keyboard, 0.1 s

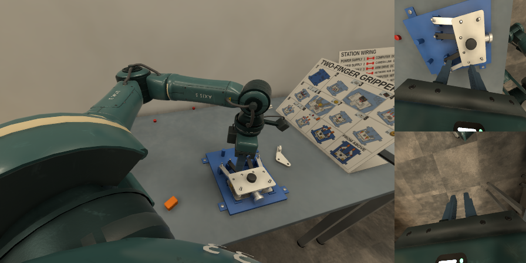R 459 313 -131, 0 100 0, -26 0 97, 18. L 125 375 312, 0 100 0, -20 0 -98, 40. Base. Head 46 40. Camera 483, 0 64 76, 100 0 0

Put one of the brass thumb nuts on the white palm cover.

L> a22 w13 q2
